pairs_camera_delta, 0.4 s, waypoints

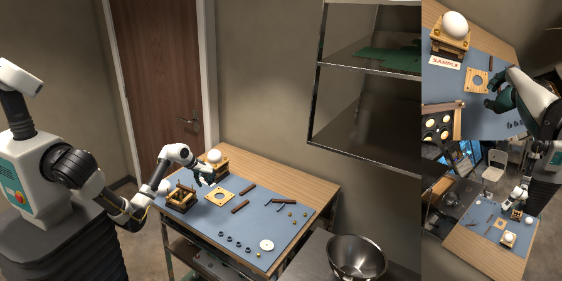R -28 190 1409, 5 88 47, 91 -23 33, 24, tips 15 27 125, 24 66 125, 6 67 126, -10 40 66, -21 38 59. Base. Camera 983, -5 -87 -48

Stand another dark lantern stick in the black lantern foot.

position x=+53 y=+23 z=-13 rotation rx=+1.5 ry=+24.6 rz=+13.5 grip=-1 thumb thumb_x=+0 thumb_y=+0 thumb_z=+0 index index_x=+0 index_y=+0 index_z=+0 middle middle_x=+0 middle_y=+0 middle_z=+0 ring ring_x=+0 ring_y=+0 ring_z=-1 little little_x=+0 little_y=+0 little_z=+0 | base forward=+0 left=+0 turn_left=+0.0
